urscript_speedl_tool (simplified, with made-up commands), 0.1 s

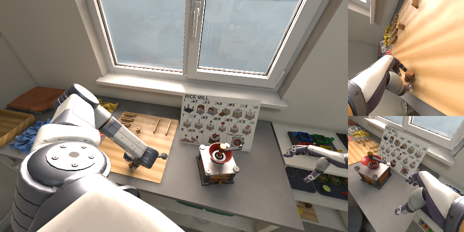R 468 531 278, -43 90 -7, -17 0 99, 88, tips 15 -4 125, 21 98 125, 4 98 125, -13 99 122, -28 99 105. L -221 727 392, -44 88 -19, 39 0 -92, 26, tips 15 -18 124, 15 -75 125, 6 -44 74, -10 -40 66, -22 -39 60. Base. Camera 753, 0 69 72, 100 0 0

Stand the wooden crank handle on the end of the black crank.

right: speedl(in_tool([0.000, 0.000, 0.000, 0.00, 0.00, 0.00]), a=5)
right: rq_move(23)
right: set_thumb([0.000, 0.000, 0.000])
right: set_index([0.000, 0.000, 0.000])
right: set_middle([0.000, 0.000, 0.000])
right: set_ring([0.000, 0.000, 0.000])
right: set_little([0.000, 0.000, 0.000])
left: speedl(in_tool([0.000, 0.000, 0.000, 0.00, 0.00, 0.00]), a=5)
left: rq_move(199)
left: set_thumb([-0.001, -0.062, 0.000])
left: set_index([0.001, 0.052, 0.000])
left: set_middle([0.000, 0.000, 0.000])
left: set_ring([0.000, 0.000, 0.000])
left: set_little([0.000, 0.000, 0.000])
set_base([0.000, 0.000, 0.00])
